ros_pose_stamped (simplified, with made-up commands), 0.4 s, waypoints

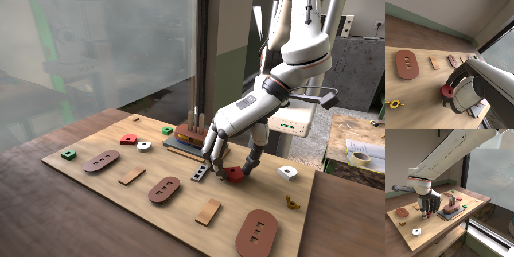R 621 53 37, 0 1 -100, 64 -77 0, 39, tips 22 39 176, 30 98 178, 5 99 178, -18 94 173, -39 97 155. Base. Camera 1054 184 380, -77 -44 -47, -51 86 1
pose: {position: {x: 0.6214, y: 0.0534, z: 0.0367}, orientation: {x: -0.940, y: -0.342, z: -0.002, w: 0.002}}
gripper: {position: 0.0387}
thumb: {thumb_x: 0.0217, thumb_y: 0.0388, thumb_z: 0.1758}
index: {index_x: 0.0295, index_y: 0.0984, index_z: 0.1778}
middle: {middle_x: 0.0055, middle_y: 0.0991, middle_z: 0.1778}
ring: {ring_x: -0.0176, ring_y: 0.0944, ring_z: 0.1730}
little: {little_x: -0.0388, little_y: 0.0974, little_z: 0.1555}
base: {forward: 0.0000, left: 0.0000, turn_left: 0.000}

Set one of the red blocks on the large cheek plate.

pose: {position: {x: 0.6040, y: 0.0230, z: 0.1031}, orientation: {x: -0.899, y: -0.437, z: -0.002, w: 0.006}}
gripper: {position: 0.0239}
thumb: {thumb_x: 0.0226, thumb_y: 0.0529, thumb_z: 0.1727}
index: {index_x: 0.0291, index_y: 0.0893, index_z: 0.1759}
middle: {middle_x: 0.0057, middle_y: 0.0939, middle_z: 0.1766}
ring: {ring_x: -0.0176, ring_y: 0.0939, ring_z: 0.1731}
little: {little_x: -0.0387, little_y: 0.0979, little_z: 0.1555}
base: {forward: 0.0000, left: -0.0001, turn_left: 0.000}
